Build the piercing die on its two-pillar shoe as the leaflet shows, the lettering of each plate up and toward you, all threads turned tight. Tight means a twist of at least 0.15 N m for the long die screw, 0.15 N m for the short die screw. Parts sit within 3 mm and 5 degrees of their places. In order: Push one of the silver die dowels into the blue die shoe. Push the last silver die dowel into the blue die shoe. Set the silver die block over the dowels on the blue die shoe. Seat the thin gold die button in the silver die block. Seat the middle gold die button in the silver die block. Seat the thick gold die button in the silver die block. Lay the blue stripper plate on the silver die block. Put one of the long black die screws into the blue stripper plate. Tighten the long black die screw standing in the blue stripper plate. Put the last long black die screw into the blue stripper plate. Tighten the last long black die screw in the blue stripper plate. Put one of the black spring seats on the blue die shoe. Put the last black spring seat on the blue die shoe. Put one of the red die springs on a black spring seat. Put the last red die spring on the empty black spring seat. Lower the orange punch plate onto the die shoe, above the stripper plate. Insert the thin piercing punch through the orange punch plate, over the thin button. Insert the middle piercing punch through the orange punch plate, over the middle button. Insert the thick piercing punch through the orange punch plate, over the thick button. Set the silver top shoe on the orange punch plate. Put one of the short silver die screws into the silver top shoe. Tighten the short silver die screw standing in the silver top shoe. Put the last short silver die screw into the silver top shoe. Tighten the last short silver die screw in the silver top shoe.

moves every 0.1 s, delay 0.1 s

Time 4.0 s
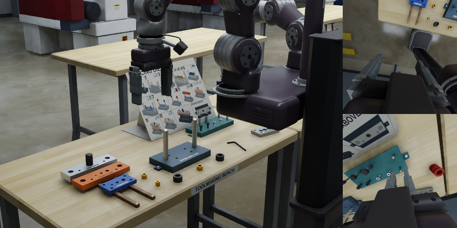C519 R559664740500600499586500552024e577551701 L484587534501600500570499571094e531484557

R501503499
R501501499
R501500500
hold
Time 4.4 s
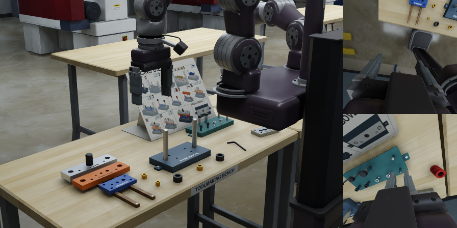C519 R559665740500600500586500552024e577553701 L484587534501600500570499572094e531484557

hold
hold
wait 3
R501498498
hold
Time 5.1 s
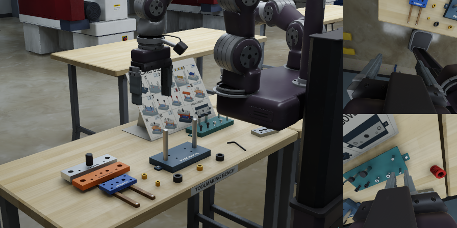C519 R559665740500600500586500552024e577553701 L484587534501600500570499571094e530484557

R501499499
hold
R501500499
R501505499
R502511498
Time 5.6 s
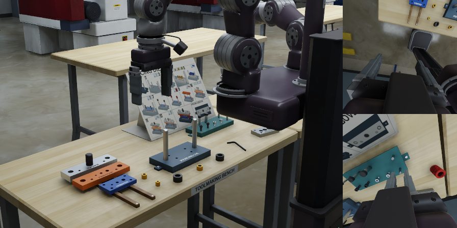C519 R559665740500600500586500552024e577553701 L484587534501600500570499572094e530484557

R502512499
R501509499
R501504499
hold
